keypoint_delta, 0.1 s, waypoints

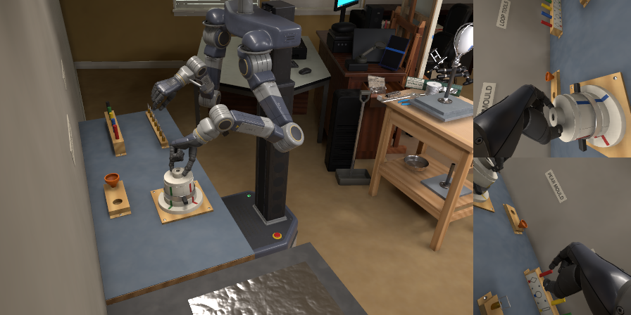R -330 694 1501, -53 85 -6, -52 -38 -77, 11, tips 15 28 125, 15 65 126, 7 44 74, -10 40 66, -21 39 59. L -202 748 1118, -28 84 -47, 87 1 -49, 22, tips 16 -21 124, 15 -72 125, 6 -45 63, -10 -43 56, -22 -42 51. Base. Camera 885, 0 53 85, 100 1 0

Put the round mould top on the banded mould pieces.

R500500500498498497502502504t500500500i500500500m500500500r500499499l500500500 L501498500503501498495500502t500503500i500497500m500500500r500500500l501501501 B500499500
